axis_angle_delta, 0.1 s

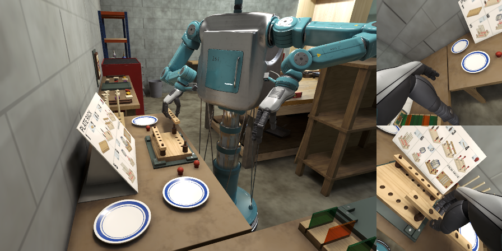R 299 -163 127, -10 5 -99, 89 -45 -11, 19, tips 15 30 124, 24 64 125, 6 64 125. L 401 369 243, 0 0 -100, -100 0 0, 96, tips 15 12 123, 21 -106 124, 4 -106 125. Base. Camera 1000 613 516, -67 -63 -39, -69 72 1

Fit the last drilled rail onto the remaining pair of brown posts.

right position: 2.6 4.5 0.8; rotation: 0.62 0.71 -0.34 1.3; gripper: 0.4; thumb: 0.2 1.9 -0.6; index: -0.1 -0.7 -0.2; middle: 0.0 -0.9 -0.4
left position: 0.0 0.0 0.0; rotation: -0.99 -0.05 -0.16 0.1
